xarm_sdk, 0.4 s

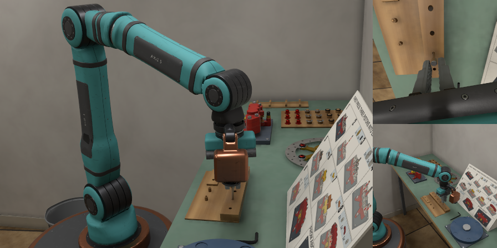R 518 -356 70, 0 0 -100, 100 5 0, 13. Camera 550 -1178 505, -15 94 -32, 99 12 -9
arm.set_servo_cartesian([518.3, -355.6, 69.9, 179.9, -0.1, 92.8])
arm.set_gripper_position(103)

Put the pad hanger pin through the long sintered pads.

arm.set_servo_cartesian([518.7, -355.1, 74.3, 179.9, 0.0, 92.8])
arm.set_gripper_position(0)
